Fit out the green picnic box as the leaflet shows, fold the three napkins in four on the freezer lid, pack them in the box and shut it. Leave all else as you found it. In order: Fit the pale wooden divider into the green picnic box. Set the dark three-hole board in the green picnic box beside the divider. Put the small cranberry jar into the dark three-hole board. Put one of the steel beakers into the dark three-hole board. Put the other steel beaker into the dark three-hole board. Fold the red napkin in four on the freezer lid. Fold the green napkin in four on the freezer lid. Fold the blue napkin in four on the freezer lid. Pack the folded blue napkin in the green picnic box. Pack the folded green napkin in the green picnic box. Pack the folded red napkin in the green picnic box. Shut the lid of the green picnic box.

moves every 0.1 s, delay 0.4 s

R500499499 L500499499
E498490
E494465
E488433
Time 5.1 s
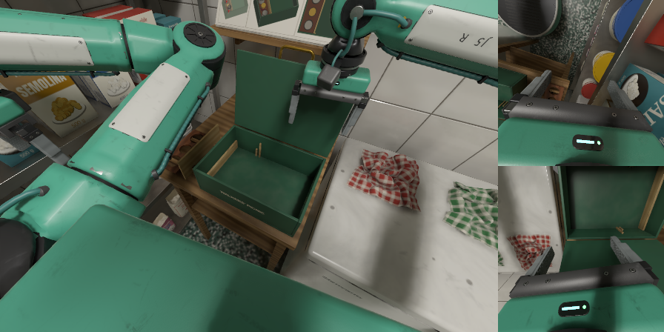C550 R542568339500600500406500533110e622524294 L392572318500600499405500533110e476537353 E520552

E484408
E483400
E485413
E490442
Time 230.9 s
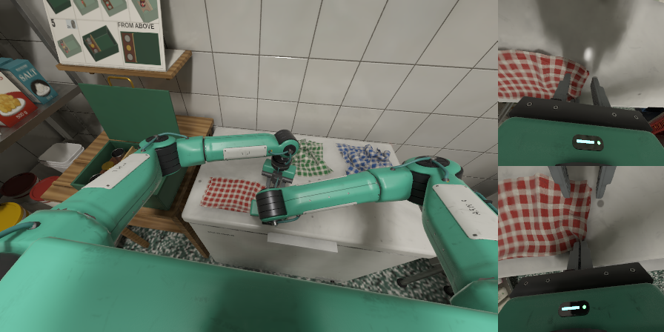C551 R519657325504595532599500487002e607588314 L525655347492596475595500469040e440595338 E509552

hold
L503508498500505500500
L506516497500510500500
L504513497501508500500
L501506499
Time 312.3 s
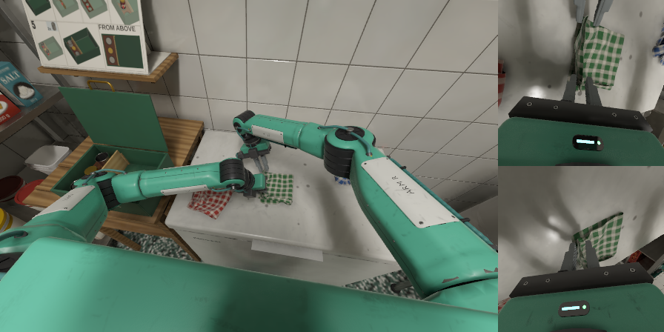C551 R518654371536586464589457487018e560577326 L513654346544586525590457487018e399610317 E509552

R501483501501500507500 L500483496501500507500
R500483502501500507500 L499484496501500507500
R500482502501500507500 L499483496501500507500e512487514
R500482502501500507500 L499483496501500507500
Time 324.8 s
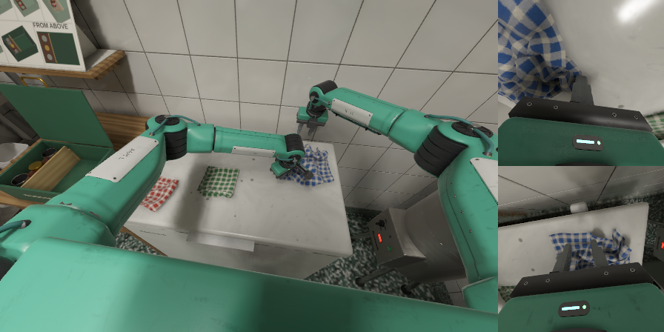C551 R562637411495598518599507488038e608568319 L534661368498599515418507443000e448582342 E509552

hold
hold
L499499499500500500540
hold
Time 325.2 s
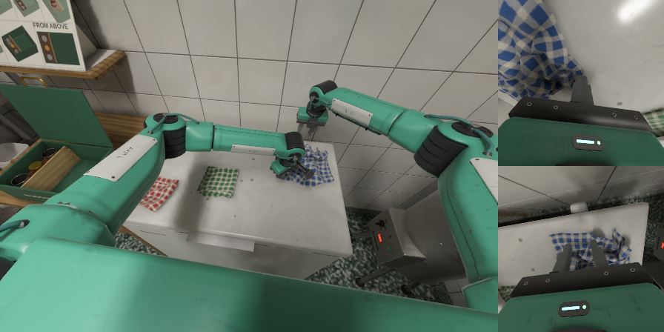C551 R562637411495598518599507488038e608568319 L534658368498599515418507443000e447581343 E509552

hold
hold
hold
hold
hold
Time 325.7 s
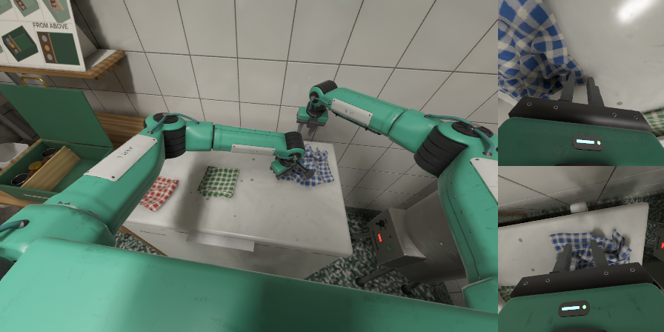C551 R562637411495598518599507488038e608568319 L534658368498599515418507443034e447581343 E509552

hold
L501499501500493500500
L503500502499487499500
L504500501498486498500
L503500501499486498500
L501501501500491499500
L500503500
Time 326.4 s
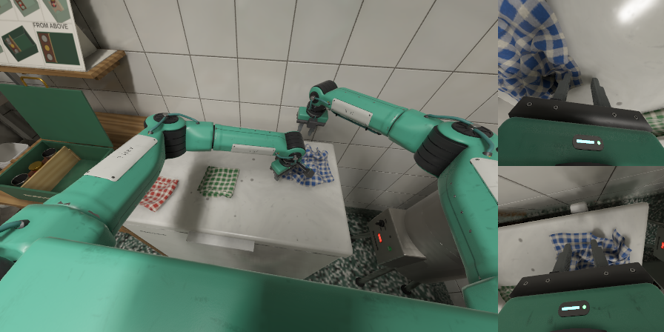C551 R562637411495598518599507488038e608568319 L534658368497599515420507440040e448581342 E509552

L499505499500500500500
L499505499
hold
hold
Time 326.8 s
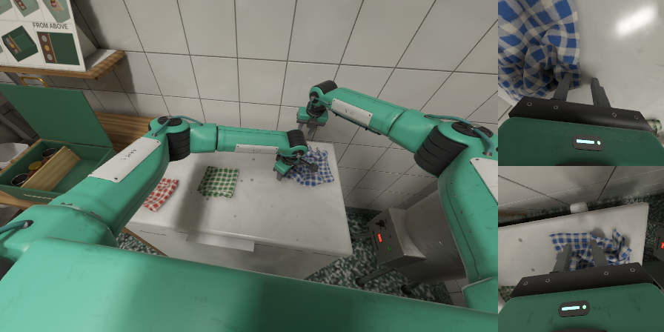C551 R562637411495598518599507488038e608568319 L536659369497599512433507426040e450583342 E509552

hold
L500501499500500500497
hold
L500501499501500499497
